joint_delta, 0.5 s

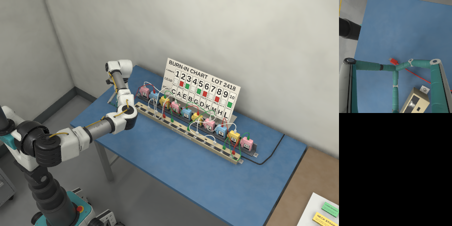R joints 77 15 -77 74 92 -102 68, 577 -9 816, -36 6 -93, 92 -14 -36, 0, tips 0 -4 166, 4 3 167, -5 3 166. Torso joints 317. Base. Camera -274 -1086 2300, 51 41 -75, 59 -81 -4

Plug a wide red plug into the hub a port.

R490502496499492509495517t500490501i508504501m492505501 B500500500
